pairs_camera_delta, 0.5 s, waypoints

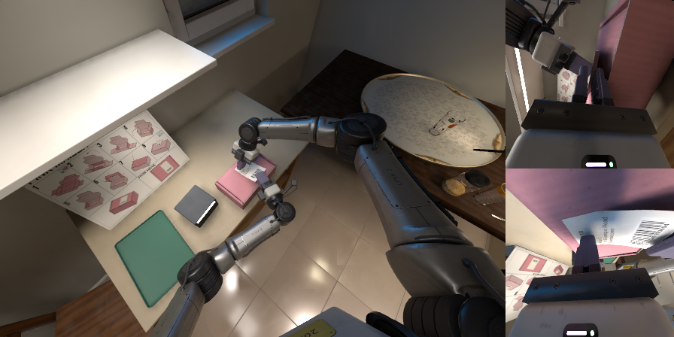R -48 -13 711, -25 71 65, 78 55 -30, 0. L 31 32 686, -48 -77 42, 0 48 88, 10. Base. Head -22 61. Camera 1490, 0 -48 -88

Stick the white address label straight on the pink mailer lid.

R: position x=+1 y=+2 z=+3 rotation rx=-0.1 ry=+0.1 rz=+0.0 grip=+1 | L: position x=+0 y=+0 z=-1 | base forward=+0 left=+0 turn_left=+0.0
